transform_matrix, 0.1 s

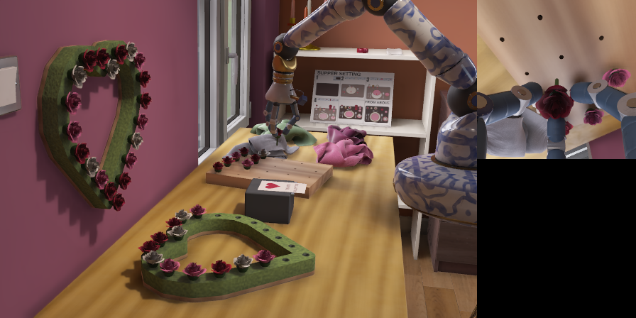R 570 -146 143, 8 -7 -99, 93 37 5, 30, tips 0 -23 146, 20 12 146, -20 11 146. Base. Camera 300 1563 529, 21 -94 -27, -97 -23 1
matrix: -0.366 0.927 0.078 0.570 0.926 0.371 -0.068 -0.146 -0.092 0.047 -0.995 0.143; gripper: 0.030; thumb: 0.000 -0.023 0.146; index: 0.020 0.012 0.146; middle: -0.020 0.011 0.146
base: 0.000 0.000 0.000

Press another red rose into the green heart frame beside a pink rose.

matrix: -0.414 0.907 0.081 0.577 0.906 0.419 -0.055 -0.089 -0.084 0.051 -0.995 0.143; gripper: 0.016; thumb: 0.000 -0.020 0.145; index: 0.016 0.010 0.145; middle: -0.016 0.009 0.145
